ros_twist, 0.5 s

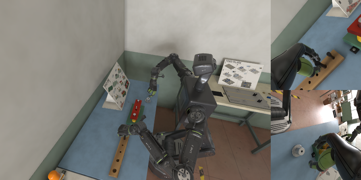R 340 -173 960, 42 6 -91, -43 89 -14, 46, tips 15 16 124, 24 77 125, 7 78 125, -10 40 66, -22 39 59. L 471 277 935, 2 0 -100, -95 31 -2, 11, tips 15 -33 124, 24 -59 126, 6 -60 125, -10 -40 61, -21 -40 55. Base. Camera 363 718 1758, 10 -75 -66, -98 -18 6

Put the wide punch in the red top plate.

right_twist: {linear: {x: -0.001, y: 0.000, z: 0.000}, angular: {x: 0.00, y: 0.00, z: 0.00}}
right_gripper: {position: 0.046}
right_thumb: {thumb_x: 0.000, thumb_y: 0.000, thumb_z: 0.000}
right_index: {index_x: 0.000, index_y: 0.000, index_z: 0.000}
right_middle: {middle_x: 0.000, middle_y: 0.000, middle_z: 0.000}
right_ring: {ring_x: 0.000, ring_y: 0.000, ring_z: 0.000}
right_little: {little_x: 0.000, little_y: 0.000, little_z: 0.000}
left_twist: {linear: {x: -0.004, y: -0.020, z: 0.131}, angular: {x: 0.00, y: 0.01, z: 0.01}}
left_gripper: {position: 0.000}
left_thumb: {thumb_x: 0.000, thumb_y: -0.004, thumb_z: -0.001}
left_index: {index_x: 0.000, index_y: 0.002, index_z: -0.001}
left_middle: {middle_x: 0.000, middle_y: 0.002, middle_z: -0.001}
left_ring: {ring_x: 0.000, ring_y: -0.001, ring_z: -0.005}
left_little: {little_x: -0.001, little_y: -0.002, little_z: -0.005}
cmd_vel: {linear: {x: 0.000, y: 0.000}, angular: {z: 0.000}}
